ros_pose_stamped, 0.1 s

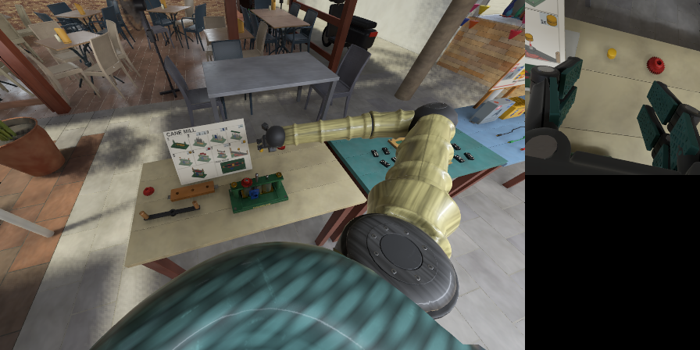R 702 -454 213, 62 -26 -74, -38 -93 0, 74. Base. Head -33 51. Camera 114 -43 841, 53 -34 -78, -54 -84 0
pose: {position: {x: 0.7019, y: -0.4535, z: 0.2128}, orientation: {x: 0.915, y: -0.179, z: 0.354, w: 0.071}}
gripper: {position: 0.0739}
base: {forward: 0.0000, left: 0.0000, turn_left: 0.000}
head: {pan: -0.576, tilt: 0.889}

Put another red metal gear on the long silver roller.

pose: {position: {x: 0.7254, y: -0.4956, z: 0.1862}, orientation: {x: 0.911, y: -0.190, z: 0.357, w: 0.077}}
base: {forward: 0.0002, left: 0.0000, turn_left: 0.000}
